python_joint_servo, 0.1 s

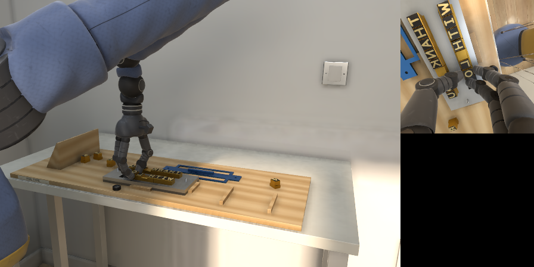R joints 120 26 -123 124 -60 15 21, 600 -87 56, -5 -1 -100, -95 30 4, 9, tips 0 -18 176, 15 20 179, -15 7 176. Torso joints 628. Base. Camera -232 -723 447, 87 42 -26, 44 -90 1
arm.servo_j([2.102, 0.451, -2.155, 2.169, -1.050, 0.258, 0.361])
arm.gripper.move(0.009)
arm.move_thumb(0.000, -0.018, 0.176)
arm.move_index(0.015, 0.020, 0.179)
arm.move_middle(-0.015, 0.007, 0.176)
torso.move(0.628)
base.move(0.000, 0.000, 0.000)

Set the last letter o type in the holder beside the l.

arm.servo_j([2.104, 0.452, -2.154, 2.168, -1.053, 0.264, 0.359])
arm.gripper.move(0.015)
arm.move_thumb(0.000, -0.022, 0.176)
arm.move_index(0.015, 0.023, 0.178)
arm.move_middle(-0.015, 0.010, 0.176)
